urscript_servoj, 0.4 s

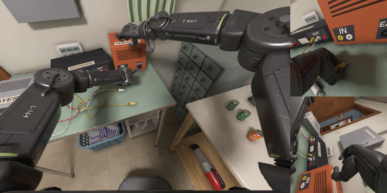R joints 112 13 -117 68 -10 17 96, 663 90 280, 52 35 -78, 6 89 45, 13, tips 14 21 90, 14 58 91, 5 37 62, -8 34 55, -18 33 50. L joints 85 16 -114 64 49 -62 132, 690 127 -1, 30 -22 -93, -59 -81 0, 1, tips 15 -28 90, 16 -47 91, 6 -37 55, -8 -34 50, -18 -33 45. Torso joints 740. Base. Head 0 50. Camera 130 0 528, 64 0 -77, 0 -100 0
servoj([1.9474, 0.2327, -2.0389, 1.1870, -0.1803, 0.2936, 1.6783]) # right
rq_move(212) # right
set_thumb([0.014, 0.021, 0.090]) # right
set_index([0.014, 0.058, 0.091]) # right
set_middle([0.005, 0.037, 0.062]) # right
set_ring([-0.008, 0.034, 0.055]) # right
set_little([-0.018, 0.033, 0.050]) # right
servoj([1.4766, 0.2830, -1.9979, 1.1250, 0.8567, -1.0752, 2.3001]) # left
rq_move(251) # left
set_thumb([0.015, -0.028, 0.090]) # left
set_index([0.016, -0.047, 0.091]) # left
set_middle([0.006, -0.037, 0.055]) # left
set_ring([-0.008, -0.034, 0.050]) # left
set_little([-0.018, -0.033, 0.045]) # left
set_torso([0.740])
set_base([0.000, 0.000, 0.0000])
set_head([-0.0015, 0.8729])

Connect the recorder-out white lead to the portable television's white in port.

servoj([1.9474, 0.2333, -2.0390, 1.1885, -0.1805, 0.2923, 1.6782]) # right
rq_move(211) # right
set_thumb([0.015, 0.021, 0.090]) # right
set_ring([-0.008, 0.033, 0.055]) # right
set_little([-0.017, 0.033, 0.049]) # right
servoj([1.5515, 0.3112, -2.0044, 1.2257, 0.8935, -1.1309, 2.3142]) # left
rq_move(255) # left
set_thumb([0.016, -0.042, 0.082]) # left
set_index([0.019, -0.033, 0.082]) # left
set_middle([0.006, -0.038, 0.053]) # left
set_ring([-0.008, -0.034, 0.048]) # left
set_little([-0.017, -0.034, 0.044]) # left
set_base([0.000, 0.000, -0.0001])
set_head([0.0001, 0.8722])
